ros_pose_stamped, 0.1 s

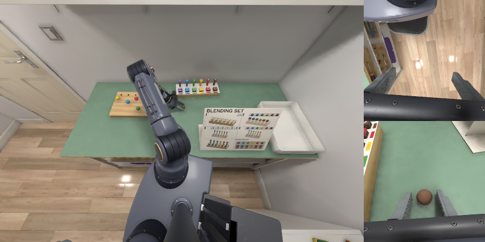R 132 -624 819, -76 -15 -63, -19 98 0, 47. L 279 209 1109, 0 0 -100, 0 100 0, 110. Base. Head -75 60. Camera -11 -66 1588, 13 -48 -87, -97 -26 0
right_pose: {position: {x: 0.1317, y: -0.6242, z: 0.8189}, orientation: {x: 0.084, y: -0.899, z: 0.041, w: 0.427}}
right_gripper: {position: 0.0470}
left_pose: {position: {x: 0.2786, y: 0.2085, z: 1.1090}, orientation: {x: 0.000, y: -1.000, z: 0.000, w: 0.001}}
left_gripper: {position: 0.1100}
base: {forward: 0.0000, left: 0.0000, turn_left: 0.000}
head: {pan: -1.309, tilt: 1.045}

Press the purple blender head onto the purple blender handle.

right_pose: {position: {x: 0.1384, y: -0.6234, z: 0.8269}, orientation: {x: 0.084, y: -0.899, z: 0.041, w: 0.427}}
right_gripper: {position: 0.0473}
left_pose: {position: {x: 0.2786, y: 0.2086, z: 1.1089}, orientation: {x: 0.000, y: -1.000, z: 0.000, w: 0.000}}
